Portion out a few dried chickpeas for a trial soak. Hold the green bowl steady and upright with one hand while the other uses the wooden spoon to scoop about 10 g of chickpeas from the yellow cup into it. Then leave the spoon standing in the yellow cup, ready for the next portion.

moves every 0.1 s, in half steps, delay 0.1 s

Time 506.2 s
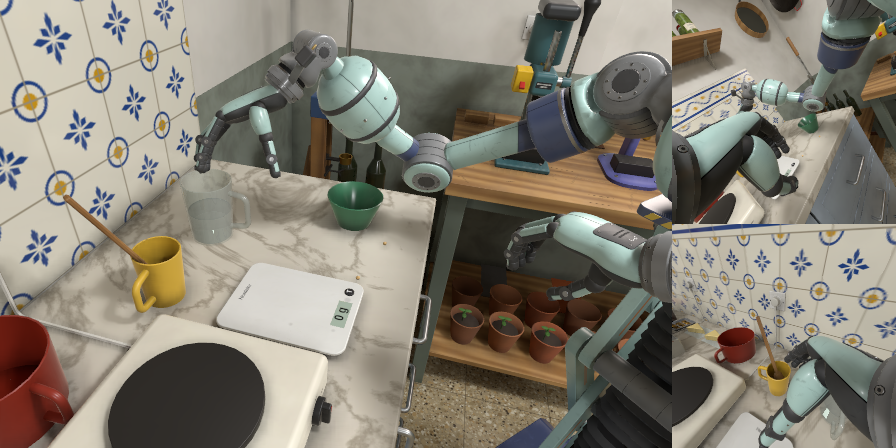C534 R466582406496586449400500507096t515488623i521605624m504606625r487607622e554595449 L568587354477591534552541425037t515479624i522428626m504427626r488427622e624563246

hold
hold
hold
hold
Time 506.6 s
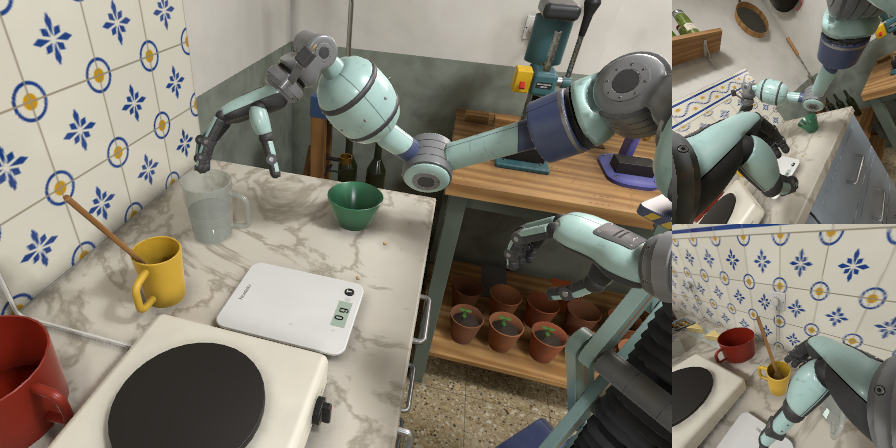C534 R466582406496586449400500507096t515488623i521605624m504606625r487607622e554595449 L568587354477591534552541425037t515479624i522428626m504427626r488427622e624563246

hold
hold
hold
hold
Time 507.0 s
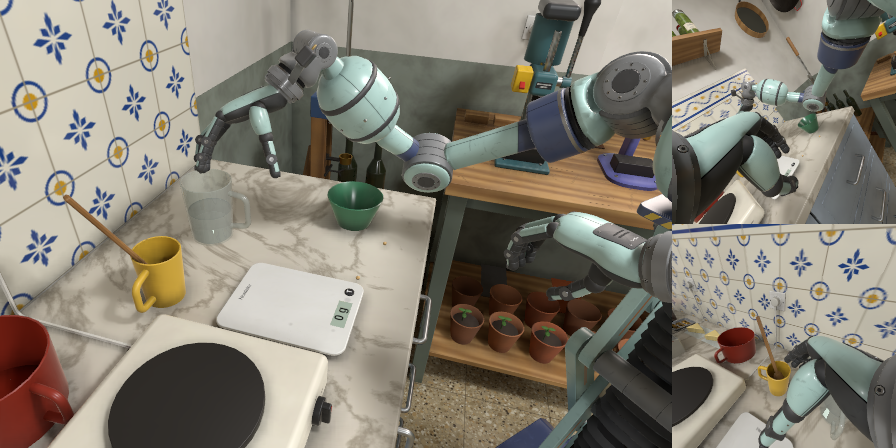C534 R466582406496586449400500507096t515488623i521605624m504606625r487607622e554595449 L568587354477591534552541425037t515479624i522428626m504427626r488427622e624563246

done
